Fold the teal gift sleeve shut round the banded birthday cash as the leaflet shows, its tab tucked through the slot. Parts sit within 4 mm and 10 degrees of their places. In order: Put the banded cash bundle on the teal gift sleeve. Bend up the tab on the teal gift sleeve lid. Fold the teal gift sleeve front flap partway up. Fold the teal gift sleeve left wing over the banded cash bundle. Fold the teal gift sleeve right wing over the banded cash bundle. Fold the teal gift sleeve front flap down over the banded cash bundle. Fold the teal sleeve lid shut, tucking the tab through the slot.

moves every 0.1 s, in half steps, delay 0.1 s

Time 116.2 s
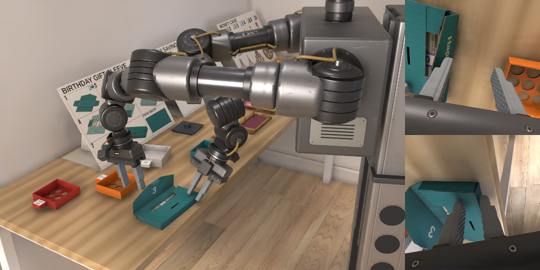C526 R488680520450586488575536445021e492587570 L449671522517598490421520557052e472577486

L536510504490500491500
L534512483489500486500
L532514476487500482500
L530516475485500481500
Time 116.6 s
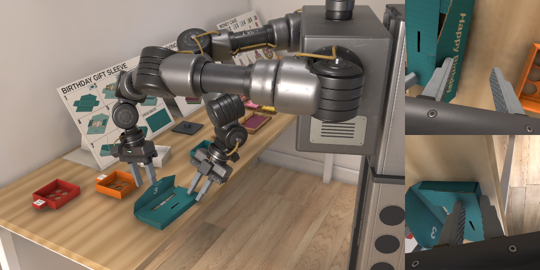C526 R488680520450586488575536445021e492587570 L457673523524596483422529556049e475579492

L529520479485500479500e523524544
L526520481487500482500e522522540
L524518482489500486500
L523516479
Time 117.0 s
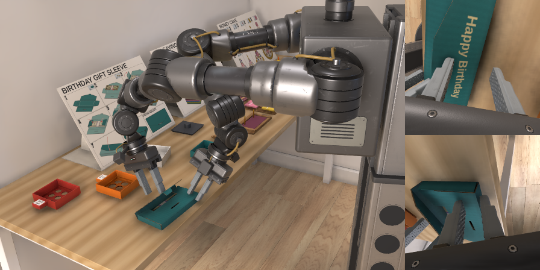C526 R488680520450586488575536445021e492587570 L462677519536590474427544552049e478583499

L520514481503500503500
L515508485508500509500
L509502492507500510500
L507500498505500506500
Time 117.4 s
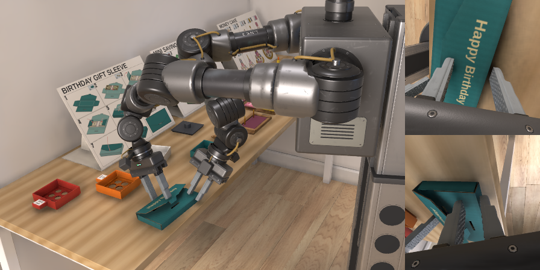C526 R488680520450586489575536445021e492587570 L466679516533591476426541553049e473581489

hold
hold
hold
hold
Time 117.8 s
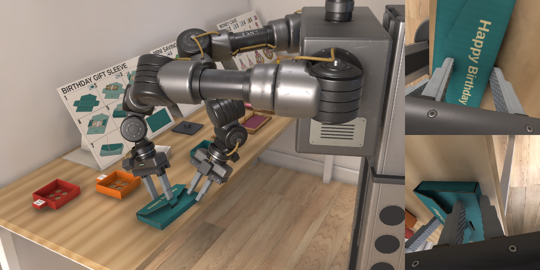C526 R488680520450586488575536445021e492587570 L467678516532592477425539554049e473581487

L501502498501500502500e498490491
L501504496503500505500
L502504494504500507500
L501504496506500508500
hold
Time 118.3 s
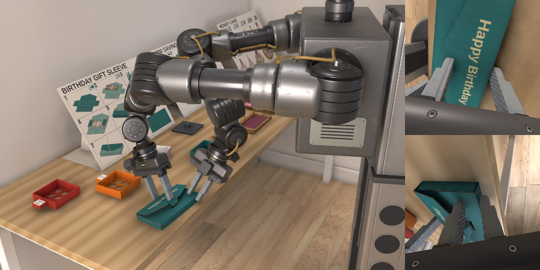C526 R488680520450586488575536445021e492587570 L467679515528594479424535554050e471579483

hold
hold
hold
hold
L499500498
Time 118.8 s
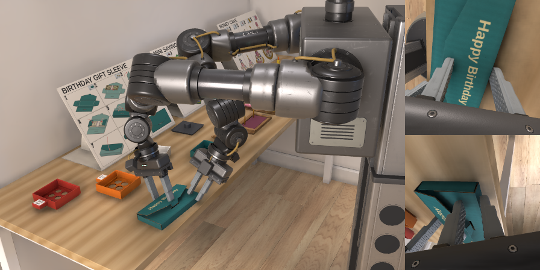C526 R488680520450586488575536445021e492587570 L467679515527594480423533555049e471579482

hold
hold
hold
L501502496505500506500
L501504496507500510500
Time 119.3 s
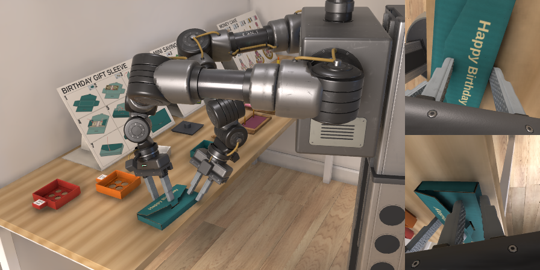C526 R488680520450586488575536445021e492587570 L467679515527594480423533555049e470578481

L501504496511500514500
L501504498511500514500
L501504498509500513500
L500504500509500511500
